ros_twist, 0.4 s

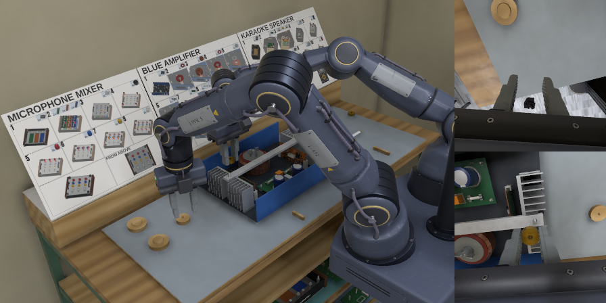R 520 182 999, -1 0 -100, 5 100 0, 23. L 413 426 1013, 0 0 -100, -38 -93 0, 34. Base. Camera -377 949 1730, 65 -55 -51, -67 -74 -6

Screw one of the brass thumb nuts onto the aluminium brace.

right_twist: {linear: {x: -0.004, y: 0.019, z: -0.003}, angular: {x: 0.00, y: -0.01, z: 0.04}}
right_gripper: {position: 0.000}
left_twist: {linear: {x: 0.000, y: -0.001, z: 0.000}, angular: {x: 0.00, y: 0.00, z: 0.00}}
left_gripper: {position: 0.034}
cmd_vel: {linear: {x: 0.000, y: 0.000}, angular: {z: 0.000}}
